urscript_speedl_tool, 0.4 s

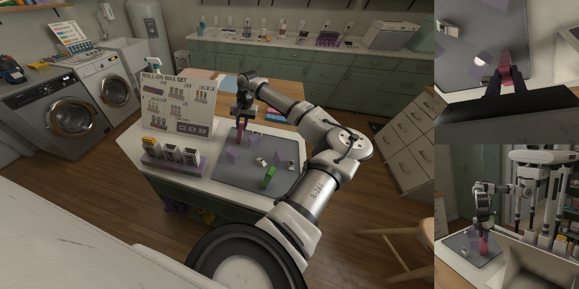R 116 460 537, 1 100 0, -95 1 31, 23. Base. Camera 564, 0 74 68, 100 0 0

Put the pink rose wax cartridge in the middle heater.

speedl(in_tool([0.024, 0.024, -0.018, 0.00, 0.00, 0.15]), a=5)
rq_move(227)
set_base([0.000, 0.000, 0.000])
